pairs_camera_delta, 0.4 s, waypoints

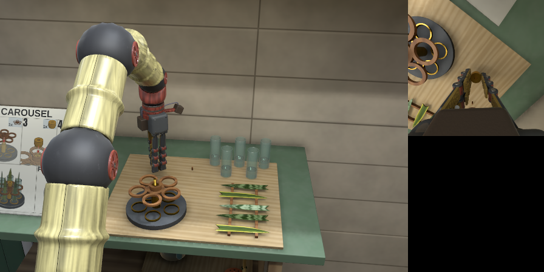R -148 81 1362, -1 88 48, -52 -42 75, 26. Camera 1665, 1 -87 -49

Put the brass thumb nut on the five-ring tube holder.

position x=+6 y=-20 z=-122 rotation rx=+0.2 ry=-17.6 rz=-9.8 grip=-26
